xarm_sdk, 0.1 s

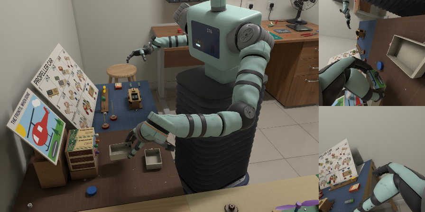R 244 -421 91, 55 78 -30, 80 -59 -5, 81, tips 13 -10 103, 18 89 104, 3 90 105. L 592 229 58, 49 -20 -85, 36 93 0, 47, tips 13 -11 104, 17 -70 105, 3 -70 105. Base. Camera 843 856 637, -43 -74 -52, -86 51 -1
right.set_servo_cartesian([244.1, -421.0, 91.0, -169.7, -72.5, 43.7])
right.set_gripper_position(850)
right.move_thumb(12.6, -10.3, 103.3)
right.move_index(17.8, 89.0, 104.3)
right.move_middle(3.4, 89.6, 105.3)
left.set_servo_cartesian([592.5, 229.4, 57.8, -179.7, 32.1, 158.8])
left.set_gripper_position(496)
left.move_thumb(12.7, -10.6, 104.3)
left.move_index(17.4, -70.2, 105.2)
left.move_middle(3.3, -70.2, 105.0)
base.move(0.0, 0.0, 0.0)

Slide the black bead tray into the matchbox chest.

right.set_servo_cartesian([243.9, -421.2, 90.7, -169.7, -72.6, 43.8])
left.set_servo_cartesian([623.7, 231.9, 52.1, -180.0, 32.4, 159.5])
left.set_gripper_position(339)
left.move_thumb(13.2, -26.8, 101.7)
left.move_index(17.3, -60.3, 104.4)
left.move_middle(3.4, -63.4, 104.1)
